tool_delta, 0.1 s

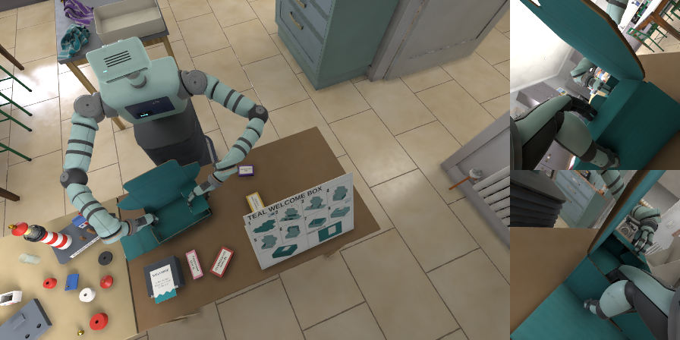R -483 1081 306, -3 99 10, 86 -3 51, 0, tips 13 33 104, 18 43 104, 4 42 105. L -277 1024 380, -28 89 -35, 77 43 47, 65, tips 13 2 104, 18 -77 105, 4 -76 105. Base. Camera 1878, -3 89 45, 100 4 0

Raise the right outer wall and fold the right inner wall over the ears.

R501499499500500500500t506535478i497479488m501487492 L501505508484500503487t500500500i500507500m500505500 B500500500
